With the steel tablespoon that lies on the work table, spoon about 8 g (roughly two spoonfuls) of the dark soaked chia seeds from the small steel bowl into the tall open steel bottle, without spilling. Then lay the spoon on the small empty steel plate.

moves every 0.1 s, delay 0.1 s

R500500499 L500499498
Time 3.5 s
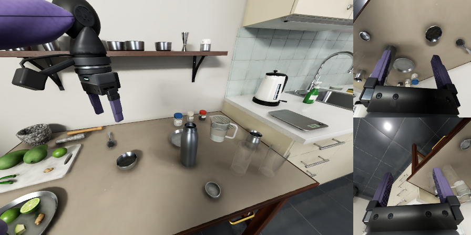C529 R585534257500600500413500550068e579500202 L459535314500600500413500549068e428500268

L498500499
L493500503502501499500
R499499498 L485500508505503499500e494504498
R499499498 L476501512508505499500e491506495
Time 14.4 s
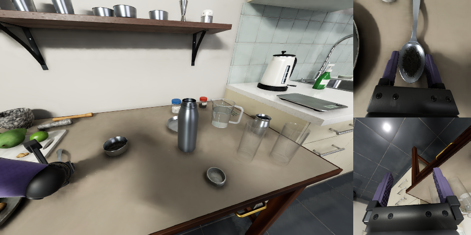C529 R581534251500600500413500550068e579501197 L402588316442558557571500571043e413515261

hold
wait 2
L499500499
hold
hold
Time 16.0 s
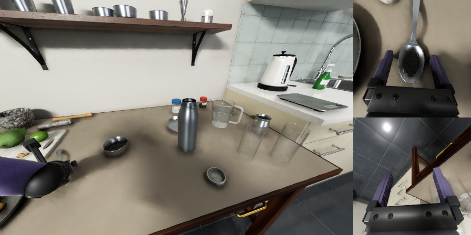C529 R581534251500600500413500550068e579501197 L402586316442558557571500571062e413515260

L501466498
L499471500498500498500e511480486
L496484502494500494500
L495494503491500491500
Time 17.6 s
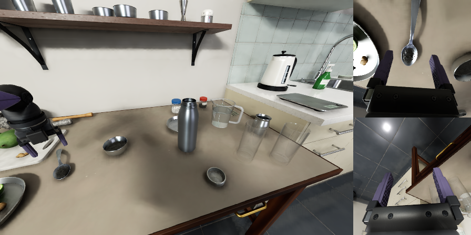C529 R581533251500600500413500550068e579501196 L395571323494600506571500570062e415515265

L498499499496481495500
L499500498499468499489
L500499498500457501500e505494504
L500499498500452501482
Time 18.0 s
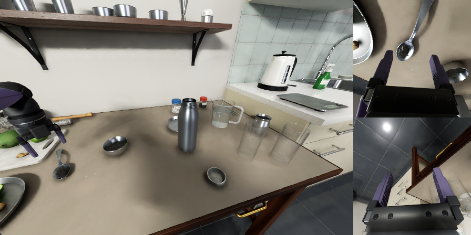C529 R582533251500600500413500550068e579501196 L394571324501600500532500595062e416519272

L501499498500451500500
L501499498500451500475
L500499498500451500500e506494505
L500499498500451500497
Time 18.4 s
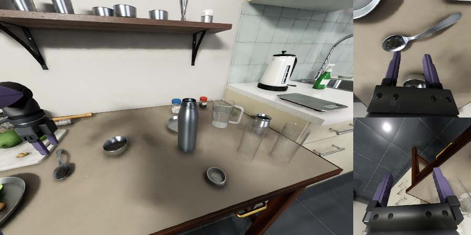C529 R581533251500600500413500550068e579501196 L395571324500600500467500594037e417517272

L501499498500451500500
L501499498500450500500
L500499498500450500500e500501503
L500499499500451500500
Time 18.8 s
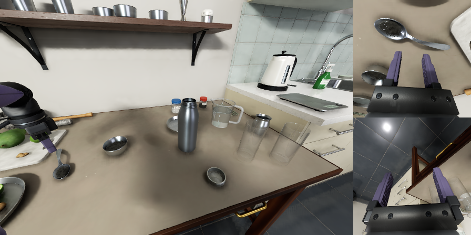C529 R581533251500600500413500550068e579501196 L394571323500600500410500544034e419514273

L500499498500451500500e500502502
L500499498500451500500
L501499498500451499500e500502502
L501499498500455499500
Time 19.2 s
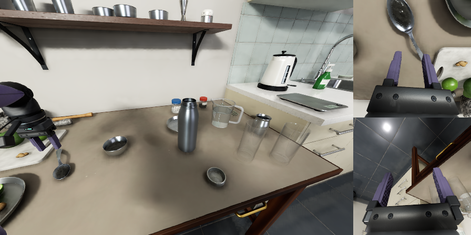C529 R581533251500600500413500550068e579501196 L394571324499600500405500470034e419515273

L500499498500463500500
L500499498500476500500e499503501
L501499498500490500500
hold
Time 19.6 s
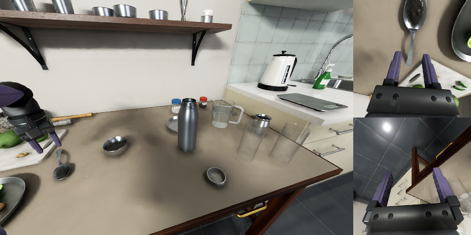C529 R581534251500600500413500550068e579501196 L394571323500600500429500430034e419515273

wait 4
L501499498
hold
hold
L497508502
L493518506
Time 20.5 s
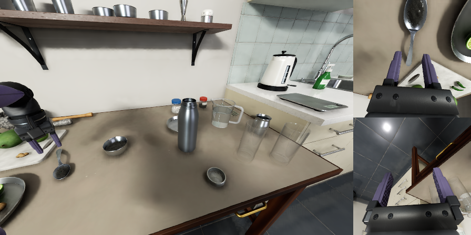C529 R581534251500600500413500550068e579501196 L394571323500600500429500430034e419515273

L491524508
L492525507
L494523503501500500500
L497520500
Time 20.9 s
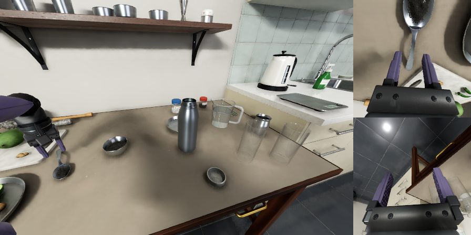C529 R581533251500600500413500550068e579501196 L391581327500600499429500430034e418525278

L500516499
L501512498
L501506498
hold
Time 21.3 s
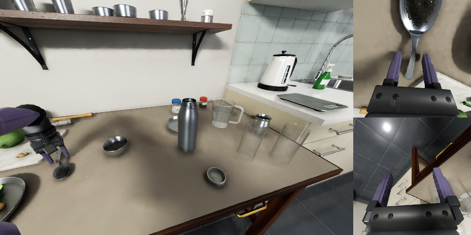C529 R582533251500600500413500550068e579501196 L390589328500600500429500430034e417530280

hold
L501498497500500500466
hold
hold
L500499498
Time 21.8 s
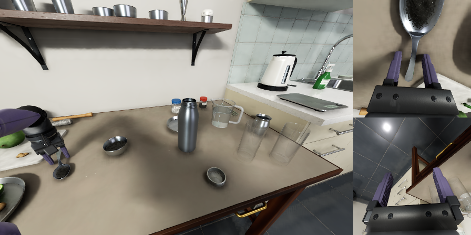C529 R581534251500600500413500550068e579501196 L390589328500600500429500430026e417530280

hold
hold
hold
hold
